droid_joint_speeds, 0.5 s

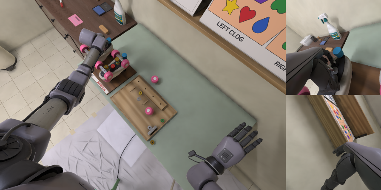R joints -26 0 136 123 21 -151, 444 -255 299, 75 -49 -44, 58 16 80, 96, tips 15 -12 123, 26 105 124, 5 106 125, -16 106 122, -40 102 103. L joints 31 27 50 9 -50 26, 589 592 123, 1 -1 -100, -80 -60 0, 18, tips 15 -24 109, 23 -69 110, 5 -43 73, -11 -40 65, -27 -38 59. Torso joints 602. Base. Head 33 69. Camera 207 30 869, 30 20 -93, 54 -84 0

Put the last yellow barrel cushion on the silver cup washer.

[0.00, 0.00, 0.00, 0.00, 0.00, 0.00, 0.00, 0.000, 0.000, 0.000, 0.000, 0.000, 0.000, 0.000, 0.000, 0.000, 0.000, 0.000, 0.000, 0.000, 0.000, 0.000, -0.04, 0.04, 0.21, 0.03, -0.18, 0.02, 0.82, 0.000, 0.000, 0.000, 0.000, 0.000, 0.000, 0.000, 0.001, 0.003, 0.000, 0.000, 0.000, 0.000, 0.000, 0.000, 0.000, 0.000, 0.000, 0.000, 0.00, 0.00]
